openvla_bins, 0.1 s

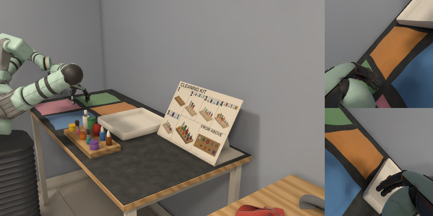R -444 -36 1738, 0 95 31, 83 -17 53, 59, tips 13 4 105, 18 76 106, 3 76 105. L -576 -98 1924, 0 95 32, -83 17 -53, 50, tips 13 -8 105, 18 -70 105, 3 -70 105. Base. Camera 1461, 0 -95 -32

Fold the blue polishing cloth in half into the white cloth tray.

124 136 133 128 128 128 166 128 130 128 128 129 128 128 125 128 128 137 129 128 131 129 159 128 128 128 128 128 128 128 128 128 128 128 128
